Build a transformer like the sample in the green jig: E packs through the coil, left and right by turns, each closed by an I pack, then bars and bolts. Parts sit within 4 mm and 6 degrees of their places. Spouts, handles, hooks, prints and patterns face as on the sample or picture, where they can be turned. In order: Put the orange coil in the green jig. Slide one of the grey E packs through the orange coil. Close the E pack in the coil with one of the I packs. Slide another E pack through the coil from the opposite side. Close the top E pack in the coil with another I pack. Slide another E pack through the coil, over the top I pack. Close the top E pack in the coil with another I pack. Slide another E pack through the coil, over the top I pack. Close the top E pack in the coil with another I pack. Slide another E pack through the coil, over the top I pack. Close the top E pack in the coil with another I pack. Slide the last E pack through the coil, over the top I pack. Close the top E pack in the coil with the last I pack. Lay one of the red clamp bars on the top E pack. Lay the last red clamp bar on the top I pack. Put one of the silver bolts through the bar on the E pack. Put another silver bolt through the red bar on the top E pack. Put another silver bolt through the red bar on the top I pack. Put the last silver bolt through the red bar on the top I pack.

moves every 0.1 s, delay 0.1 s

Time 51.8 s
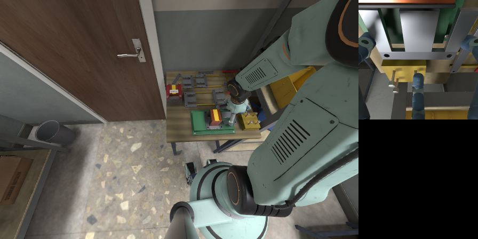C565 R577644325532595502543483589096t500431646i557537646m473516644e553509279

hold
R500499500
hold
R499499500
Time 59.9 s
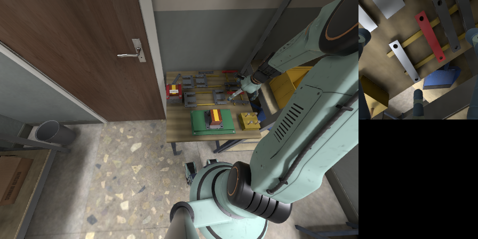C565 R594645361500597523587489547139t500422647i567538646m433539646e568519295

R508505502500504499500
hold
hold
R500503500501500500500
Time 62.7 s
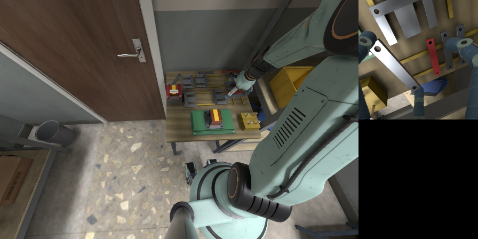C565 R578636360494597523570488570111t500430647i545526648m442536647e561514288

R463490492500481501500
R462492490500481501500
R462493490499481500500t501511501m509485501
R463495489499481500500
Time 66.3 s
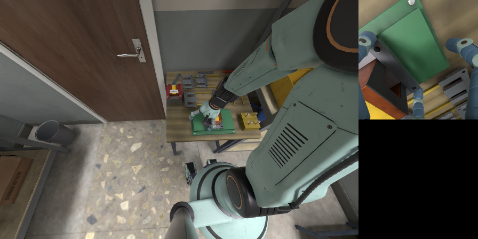C565 R532647320478597500447488584112t500429646i545526648m440535646e549509279

R500499500t500495499i505503500m496502500
R500494500500500500500t500489500i522512500m489506500
R500486500t500497500i514508499m495502500
R504474502t500499500i514508498m496502500
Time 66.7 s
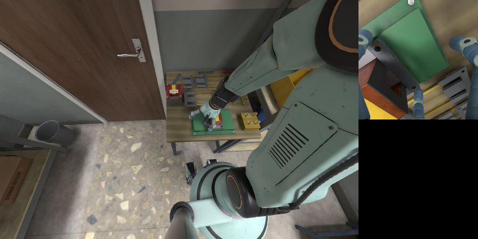C565 R532646320477597500447488584128t500422646i553531649m434539646e550509278

R510466506t500502500m502499500
R520465513500500502500t500501500m502499500
R529469521500500503500i502501499
R532481530499500503500
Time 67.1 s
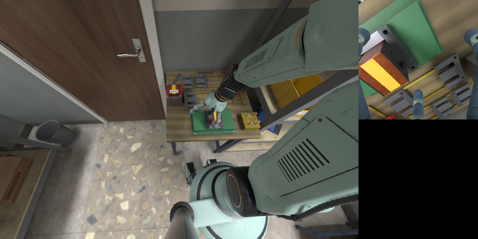C565 R536633323476597500447487584140t500422646i566538647m432540647e552505268

R532494538499500503500
R527508543500500503500
R522517543500500503500
R518524543500500503500
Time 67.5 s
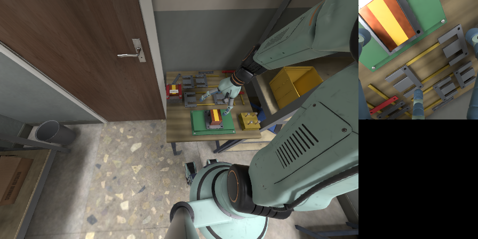C565 R550629338471596499448485584139t500422646i567539647m433539647e555508277

R517528542500500503500
R515528538500500504500
R514526533500500504500
R510520524501501503500
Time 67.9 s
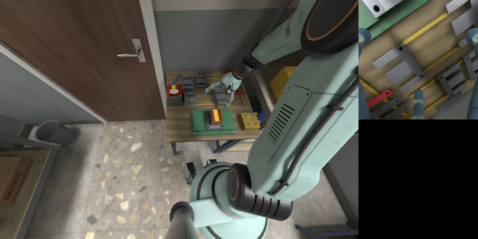C565 R557640356466594498448483584139t500422646i567539647m433539647e562520297

R506513515501501502500
R503506506
hold
hold
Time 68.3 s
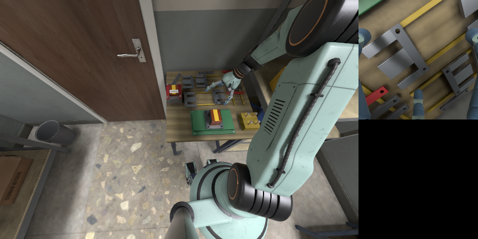C565 R560646363462593498449481584139t500422646i567539647m433539647e565527305

hold
R497503500
R494506500
R492510500
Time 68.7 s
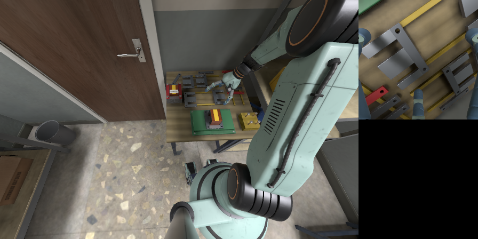C565 R560647363463593498449481584139t500422646i567539647m433539647e565527305

R492513500
R495512500
R498510499
R500506497
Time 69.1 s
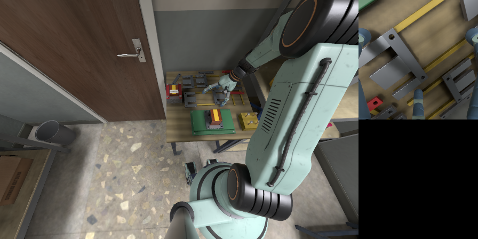C565 R557651363463593498449481584139t500422646i567539647m433539647e564529307

R501502496
R501499495
R500500495
R500500499
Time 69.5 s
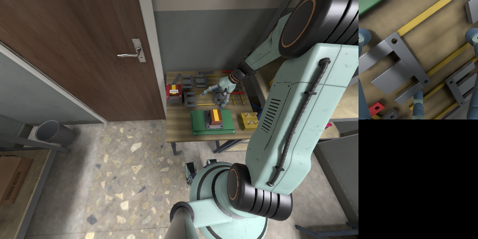C565 R557653362463593499449481584139t500422646i567539647m433539646e565529308

R500500503t500506500i495497500
R500500504t500512500i489494500
Rt500511500
R500500500500500501500t500508500i490495500
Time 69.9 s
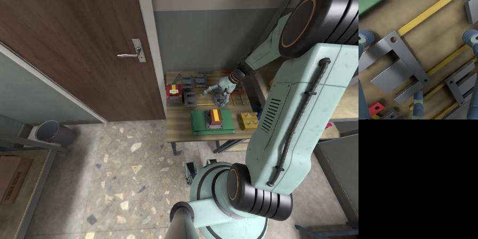C565 R557653362463593498449481584131t500429647i562535647m433539646e565529308

Rt500493500i490494500
Ri490494500
Rt500494500i496498500m501499500
Rt500509501i494497500m510494503
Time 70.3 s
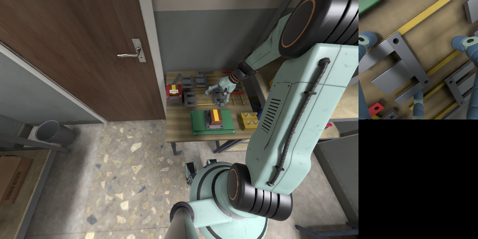C565 R557653362462592498449481584122t500427647i549528647m433539646e565530308

Rt500518501i487492499m519488503
Rt500521501i481489498m525485503
hold
Rt500520500i489493498m522481501
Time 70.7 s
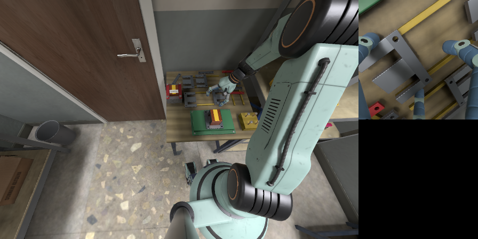C565 R557653362462592498449481584104t500434647i537521646m440539648e565530308

R500498501i494497499m519479501
R500493500m518477501
R499487500500500499500
R498482499m517475501
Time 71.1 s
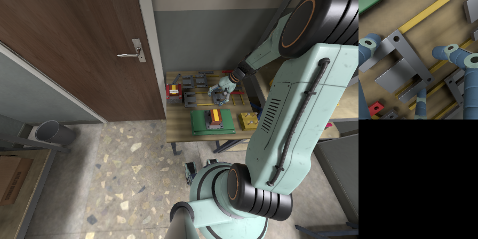C565 R557652362462592498449481584095t500435647i527515644m443541647e565529307

R494476498
R484470493
R474467489m518474501
R465469484
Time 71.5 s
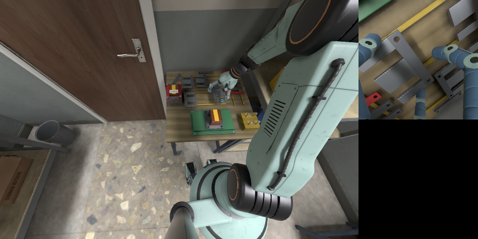C565 R554643361462593498449481584095t500436647i526515644m441540647e562523301

R460472480
R458477475
R459482471
R462490466500500500500
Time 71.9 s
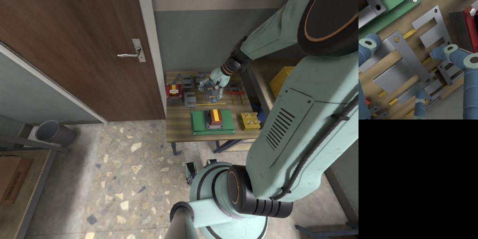C565 R537631353463593498449481584095t500435647i526515644m440539647e554514289

R467497462
R475507457
R484516456
R494523460
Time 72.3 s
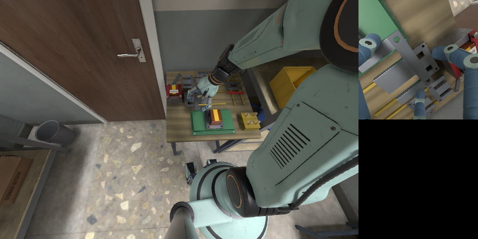C565 R523630336463593499450481584095t500435647i526515644m440539647e550508277

R500526465m519474501
R503521476
R503513486
R503506494
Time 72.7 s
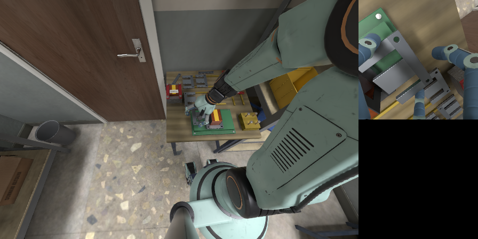C565 R521640321462593499449481584096t500435647i526515644m439538647e549508276

R501501498
R500499500500500499500
R500499500
hold
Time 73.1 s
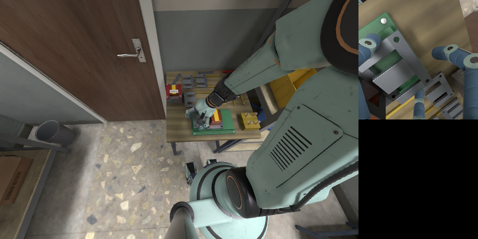C565 R522642320463593499449481584096t500435647i526515644m439538647e549508277

R501499500
R505500499500500500500
R509501497500500501500
R511502497
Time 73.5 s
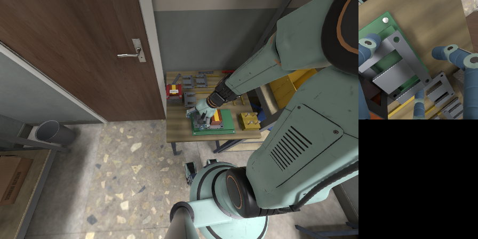C565 R522642320463593499449481584096t500435647i526515644m439538647e550508277

R512501499
R515500500
R518500500
R523500500
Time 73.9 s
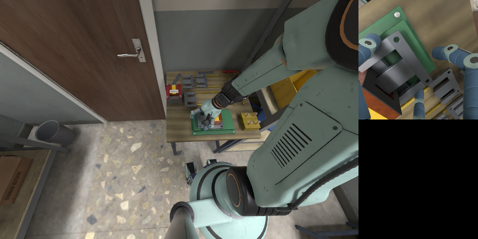C565 R529643319461592498450480584096t500435647i526515644m439538647e551509278

R525499501t501519500m519474501
R521499501
R515500501
R508502500
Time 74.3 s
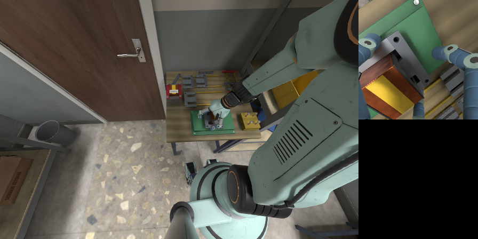C565 R538643319461592498450480584096t500435647i526515644m438537647e554509278

R503503500
R500502500
hold
R501500500
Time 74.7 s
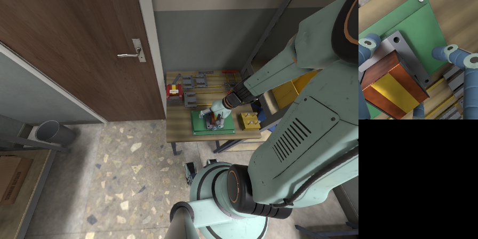C565 R539644319462592498449480584096t500435647i526515644m438537647e555509280

hold
R500501500500500500500t501514501m518486502
Rt500505501m505494502
R500500500500500501500t500499500i501501500m499500500
Rt500496500i503502500m496500500
Rt500495499i505503500m495501500
Rt500486499i526514502m492502500
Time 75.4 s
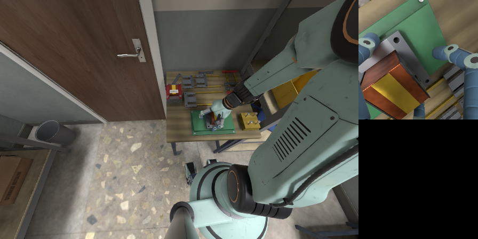C565 R539644319461592498450480584099t500433647i526516644m437540646e555510280

R500499500t500485500i540523503
R500494500t500492501
R501490500500500499500t500504501i512507498m500499500
R504489500t500503500i504502498
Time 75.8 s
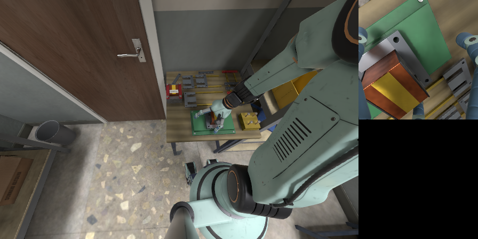C565 R539643319461592498449480584142t500418646i563536649m428542646e555509279

R509490503500499499500t500502500i502501499
R520490509501498498500
R530489515502497496500t500501500m503498501
R537491523502495495500
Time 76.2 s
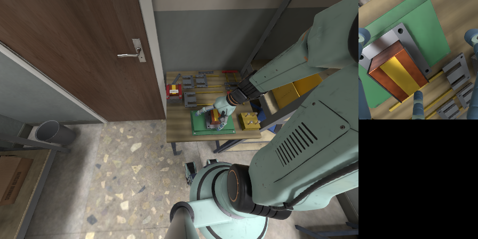C565 R542639320462593498448481583142t500421647i566538647m429541646e556508276

R538495531503494494500m503498500
R535500537504494492500
R531504540504493492500
R527507542505493492500
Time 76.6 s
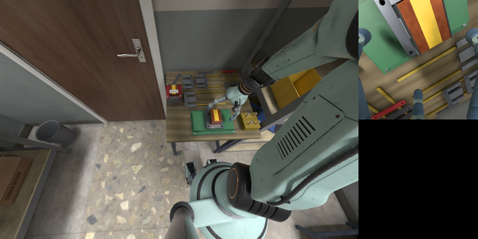C565 R560636334471596500440482578139t500422647i567539647m433539647e559510280

R524509545505493492500
R522510546506493492500
R520511545507492492500
R520511545507492492500
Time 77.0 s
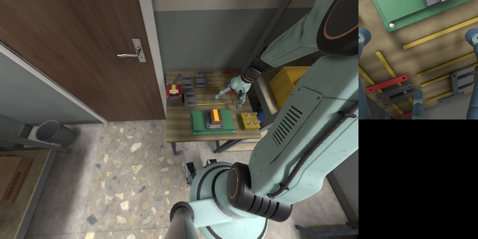C565 R572640353482598504430484569139t500422647i567539647m433539646e563516292

R521511546507492492500
R522511545508492492500
R523510543508492492500
R524509541508493493500
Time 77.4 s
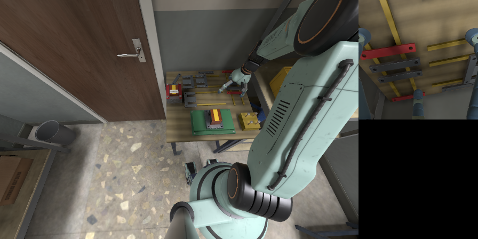C565 R581644372492599512420487559139t500422647i567539647m433539646e566525303

R522507536508493494500
R518504526506495495500
R511501515504497497500
R505500507
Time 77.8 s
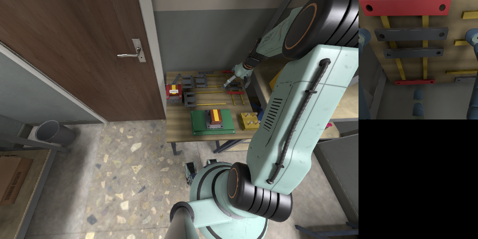C565 R591647387499598520414489549139t500422647i567539647m433539646e569532309

hold
hold
hold
R500504499
R500508499
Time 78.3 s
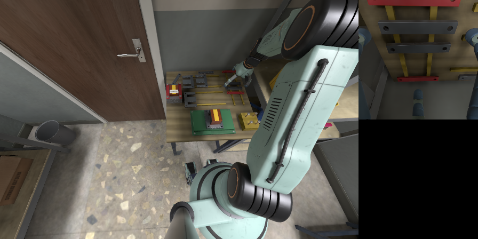C565 R593647389500597522413489548139t500422647i567539647m433539646e570533310

R500512499501500500500
R499513500
R499512500
R500509500t500505500i495497500m506497500
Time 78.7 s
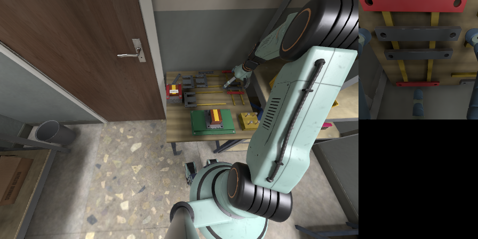C565 R592652389500597523413488548139t500422647i567539647m433539646e570535312

R500505500t500511500i490494500m511494500
Rt500511500i490494500m510494500
Rt500505500i495497500m509495500
Rt500498501i497496501m501499501
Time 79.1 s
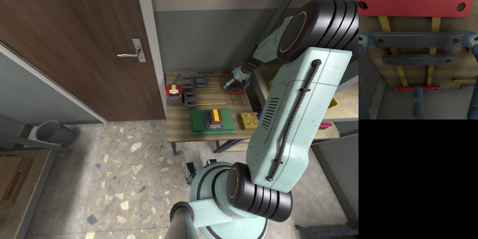C565 R592654389500597523413488548122t500430647i560536646m442533647e570536313

Rt500502502i493493503m504497502
Rt500507502i489491503m507496502
Ri491493502
R500499500t500513501i489490501m509495500
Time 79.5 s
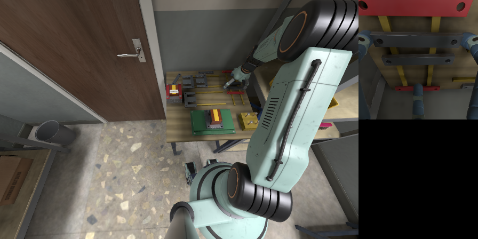C565 R592654389500597523413489548118t500428647i558535648m447530648e570536313

R500494500i490489500
R500488499i490488500
R500484497500503500500t500510501i490486501
R499482495500507500500
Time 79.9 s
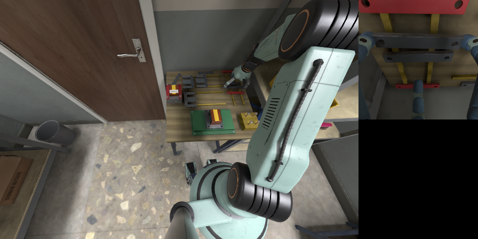C565 R592652389500597523413488548110t500430647i557537647m456525648e570535311

R498484491500512500500
R497487487499516500500
R497490484499518500500i491485501
R497492483500519500500
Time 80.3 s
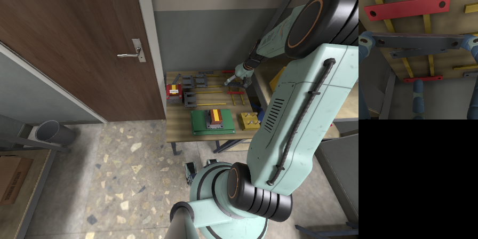C565 R592645385504597523422488562110t500430647i557537647m456525648e568529307

R497494482500519500500
R497495481499519500500
R497496480499519500500
R496497479499519500500
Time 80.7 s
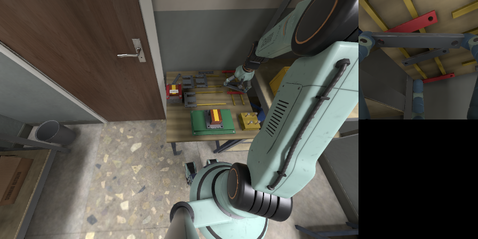C565 R591643377510597521443488581110t500430647i558536647m456525648e565524302

R495497478499519500500
R494497477500519500500
R494497475500520500500
R493497473499520500500
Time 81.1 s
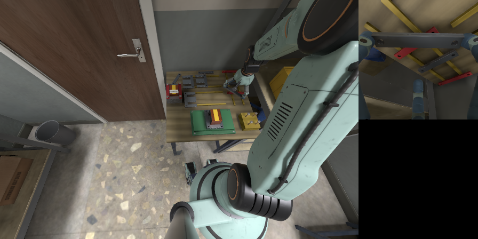C565 R589641368516597517468488594110t500430647i558536647m456525648e562519297

R491498469499519500500
R490498464499519500500t499510501i491485501
R487498460500520500500
R484499456500520501500
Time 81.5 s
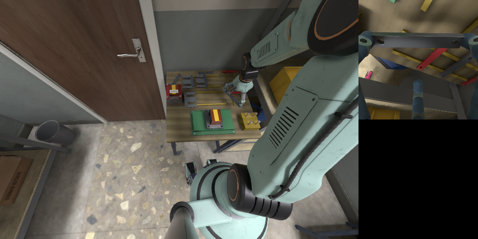C565 R585640354520597512496489599111t500429647i559535647m456525648e559515290

R482501454499519501500
R481502454499519500500
R481504458499519500500
R482504463499517501500
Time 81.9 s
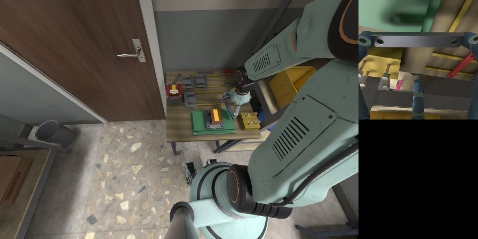C565 R578641334523597506525488596111t500429646i560534647m456525648e555509280

R487503473499512501500
R492502484500508500500
R496501493500504500500
hold
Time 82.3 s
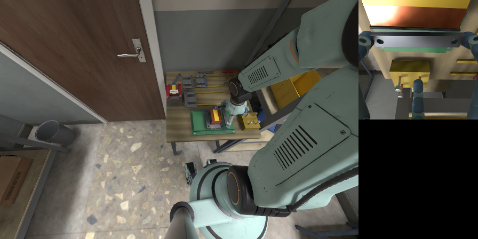C565 R572642322524597502543488590111t500429646i560534647m456525648e553507275

hold
hold
R496502501499501501500
R492504501
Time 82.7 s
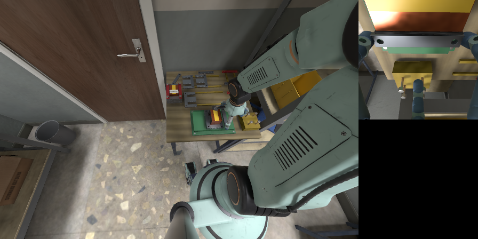C565 R571642322523597501544488589111t500429646i560534647m456525648e553507275

R490506501499501501500
R490506501
R494505501499500501500
R497503500
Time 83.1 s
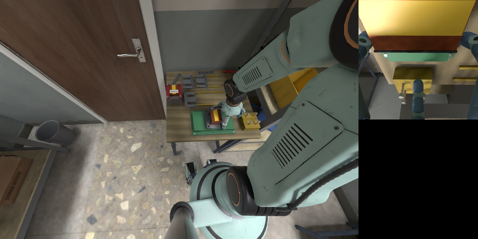C565 R568645322522597499545490588111t500429646i560534647m456525648e552509278

R499502500
R500501500500500500500
R500500500
Rt499511502
Rt499511502
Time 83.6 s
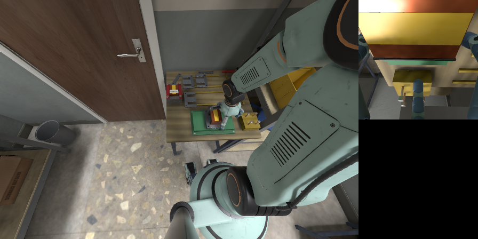C565 R567645322522598499545491589111t500429646i560534646m456525648e552509279

R501499500t499511502
R501499499500501499500t499511502
R501500499t499511502
R501501500t499511502
Rt499511501
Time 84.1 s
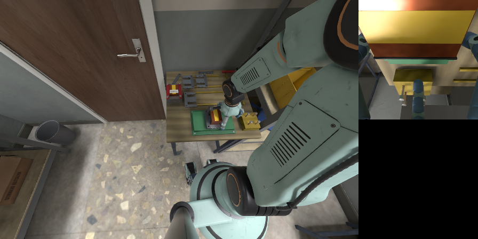C565 R567645322523597499546490588111t500429647i560534646m456525648e552509279

Rt499511501
Rt499511502
Rt499511502
Rt499511502
R499499500t499511502
Rt499511502
R499500500t499511501
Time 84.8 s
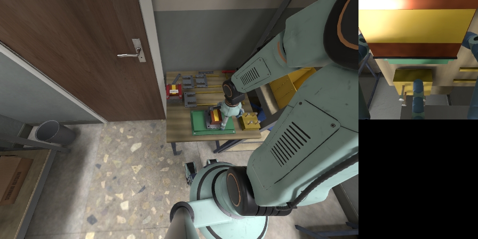C565 R567645322523597499546490588111t500429647i560534646m456525648e552509279

R499502500t499511501
Rt499511501
Rt499511502
Rt499511502
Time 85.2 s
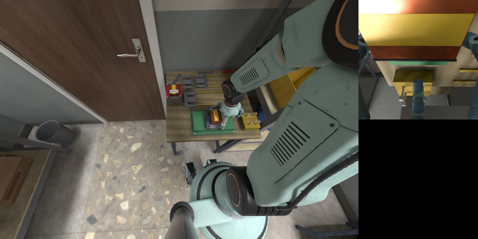C565 R567646322523597499546490588111t500429646i560534646m456525648e552509279

Rt499511502
R500501500500500499500t499508502i492491502
Rt500503501i498497501
Rt500499500i501501500m499501500
R500501500t500497499i503501500m497502500
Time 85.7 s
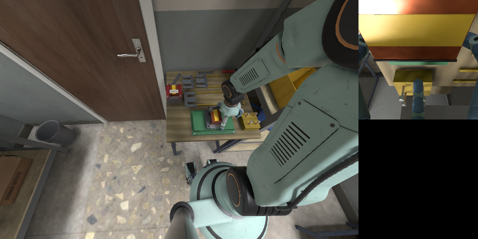C565 R567646322523597499546490588112t500429647i560535646m456525648e551509279

R500500500t500495499i504502500m495503500
R500494500t500486499i512506500m477513500
R500486500t500497501i504502500m485508499
R498475503t500500501i505502500m485508498
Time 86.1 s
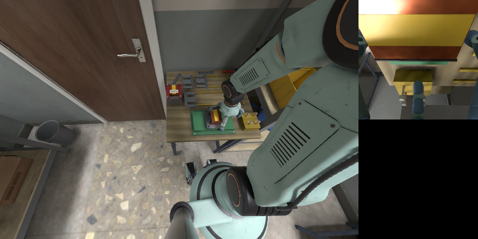C565 R567645322523597499546490588128t500421646i566539647m448530649e552509278

R495468506t500505500i498499500m494504498
R488466515i499499500
R481471524500499499500
R474481534500499498500i499499500
